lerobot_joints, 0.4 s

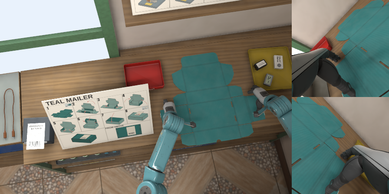R joints 60 13 -32 75 20 -85 26, 653 -166 821, -12 -1 -99, 99 0 -12, 96, tips 15 -12 123, 21 106 124, 4 106 125. L joints 67 31 -49 77 40 -76 32, 650 236 822, -12 0 -99, -99 0 12, 96, tips 15 12 123, 21 -106 124, 4 -107 125. Torso joints 228. Base. Camera 322 394 2196, 30 -4 -95, -16 -99 0
{"right_j1.pos": 59.8, "right_j2.pos": 12.6, "right_j3.pos": -31.6, "right_j4.pos": 74.8, "right_j5.pos": 19.9, "right_j6.pos": -85.0, "right_j7.pos": 25.5, "right_grip.pos": 100, "right_thumb_x.pos": 15.0, "right_thumb_y.pos": -12.0, "right_thumb_z.pos": 123.1, "right_index_x.pos": 21.2, "right_index_y.pos": 105.6, "right_index_z.pos": 124.2, "right_middle_x.pos": 4.1, "right_middle_y.pos": 106.3, "right_middle_z.pos": 125.2, "left_j1.pos": 66.5, "left_j2.pos": 30.8, "left_j3.pos": -48.7, "left_j4.pos": 77.1, "left_j5.pos": 40.1, "left_j6.pos": -76.0, "left_j7.pos": 32.2, "left_grip.pos": 100, "left_thumb_x.pos": 15.2, "left_thumb_y.pos": 12.0, "left_thumb_z.pos": 123.1, "left_index_x.pos": 21.2, "left_index_y.pos": -105.7, "left_index_z.pos": 124.2, "left_middle_x.pos": 4.1, "left_middle_y.pos": -106.6, "left_middle_z.pos": 125.2, "t1.pos": 227.9, "forward.pos": 0.0, "left.pos": 0.0, "turn_left.pos": 0.0}

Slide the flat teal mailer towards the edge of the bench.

{"right_j1.pos": 55.2, "right_j2.pos": 15.6, "right_j3.pos": -30.4, "right_j4.pos": 83.9, "right_j5.pos": 20.9, "right_j6.pos": -88.6, "right_j7.pos": 26.6, "right_grip.pos": 100, "right_thumb_x.pos": 15.0, "right_thumb_y.pos": -12.0, "right_thumb_z.pos": 123.1, "right_index_x.pos": 21.2, "right_index_y.pos": 105.6, "right_index_z.pos": 124.3, "right_middle_x.pos": 4.0, "right_middle_y.pos": 106.3, "right_middle_z.pos": 125.3, "left_j1.pos": 63.3, "left_j2.pos": 33.5, "left_j3.pos": -48.5, "left_j4.pos": 85.8, "left_j5.pos": 39.0, "left_j6.pos": -79.3, "left_j7.pos": 37.0, "left_grip.pos": 100, "left_thumb_x.pos": 15.2, "left_thumb_y.pos": 12.0, "left_thumb_z.pos": 123.1, "left_index_x.pos": 21.2, "left_index_y.pos": -105.7, "left_index_z.pos": 124.2, "left_middle_x.pos": 4.1, "left_middle_y.pos": -106.2, "left_middle_z.pos": 125.3, "t1.pos": 227.9, "forward.pos": 0.0, "left.pos": 0.1, "turn_left.pos": 0.0}
